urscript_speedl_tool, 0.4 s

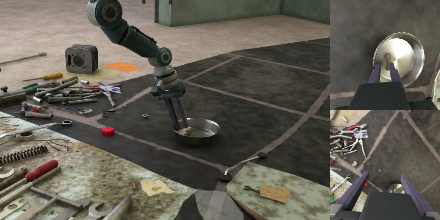R -22 239 1612, 0 100 0, 100 0 1, 80. L 64 580 1331, 32 95 -2, 89 -30 -33, 21. Camera 624, 1 37 93, 100 -2 0

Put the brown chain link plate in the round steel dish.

speedl(in_tool([0.000, 0.000, 0.000, 0.00, 0.00, 0.00]), a=5) # right
rq_move(0) # right
speedl(in_tool([0.029, -0.012, -0.092, 0.08, 0.01, -0.08]), a=5) # left
rq_move(154) # left
